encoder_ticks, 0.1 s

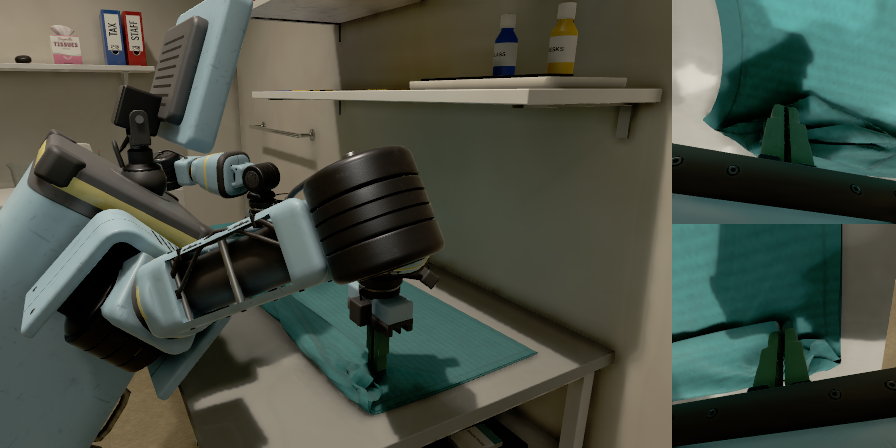R joints -8 131 43 123 110 -68 58, 444 -259 823, 0 1 -100, 0 -100 -1, 4. L joints 141 58 -98 119 98 -89 59, 467 268 829, 1 0 -100, -1 -100 0, 2. Torso joints 251. Base. Camera 55 -799 1236, 48 83 -27, 86 -50 0
1955,3535,2537,3451,3297,1277,2709,4,3653,2712,928,3399,3167,1030,2724,2,251,0,0,2048

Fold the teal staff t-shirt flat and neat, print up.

1949,3539,2537,3447,3295,1281,2709,2,3660,2708,907,3393,3163,1045,2718,0,251,0,0,2048
